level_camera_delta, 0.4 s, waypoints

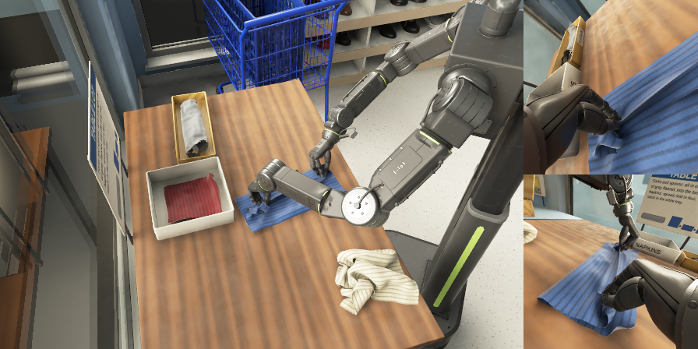R 171 1080 985, 10 86 -50, -90 -14 -41, 0, tips 12 31 105, 16 41 105, 3 40 107, -11 39 103, -23 40 92. L -23 1080 876, 10 99 -14, 56 -17 -81, 0, tips 11 -33 105, 20 -39 104, 2 -42 106, -11 -38 102, -23 -40 92. Base. Camera 1906, -2 74 68, 100 3 0

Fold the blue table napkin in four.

R500501501500500500526t501487500i501519501m501518499r499519500l500520500 L499499500500500500523t502514499i499480502m501485499r500480500l500478501 B500500500
